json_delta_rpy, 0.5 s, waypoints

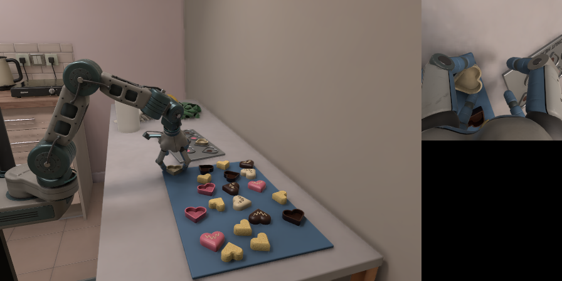R 573 8 48, 11 42 -90, 84 44 31, 87, tips 0 -55 157, 51 0 157, 0 51 157, -56 0 158. Base. Camera 394 -1010 517, 29 89 -35, 95 -30 1

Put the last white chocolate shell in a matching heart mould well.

{"arm": {"position": {"x": 0.6, "y": 1.3, "z": 14.9}, "grip": 0.42, "thumb": {"thumb_x": 0.0, "thumb_y": 5.1, "thumb_z": -0.9}, "index": {"index_x": -3.9, "index_y": 0.0, "index_z": -0.4}, "middle": {"middle_x": 0.0, "middle_y": -3.9, "middle_z": -0.4}, "ring": {"ring_x": 8.2, "ring_y": 0.0, "ring_z": -1.0}}}
